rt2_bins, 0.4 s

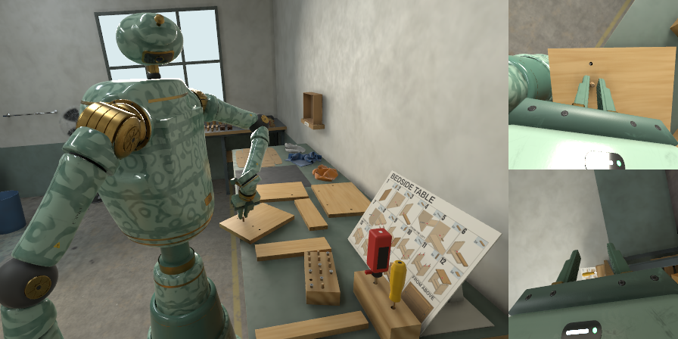R 167 -503 829, 97 -26 -1, -1 1 -100, 50. L 188 268 868, -26 33 -91, 79 61 0, 15. Base. Camera 448 -790 1443, -17 93 -32, 98 16 -7

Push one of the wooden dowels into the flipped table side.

0 128 128 128 128 128 128 139 128 129 135 128 128 128 220 128 128 128
